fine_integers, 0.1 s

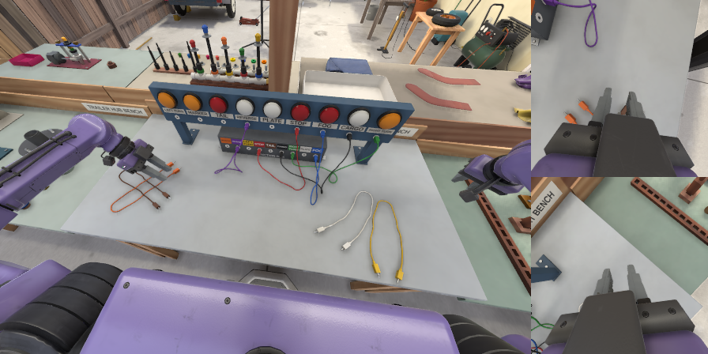R 471 -544 183, 39 -32 -86, -64 -77 0, 29. L 430 402 120, 2 -51 -86, -100 -2 -1, 29. Base. Head 7 56. Camera 120 9 624, 55 7 -83, 12 -99 0
47114,-54351,18342,27035,-9810,7295,2928,43025,40250,11984,19412,-19054,5406,2929,0,0,0,1232,9789

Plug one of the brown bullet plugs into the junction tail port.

47126,-54369,18323,27033,-9811,7290,2928,41468,43479,9617,16846,-21052,4603,2929,14,0,-1,1232,9784
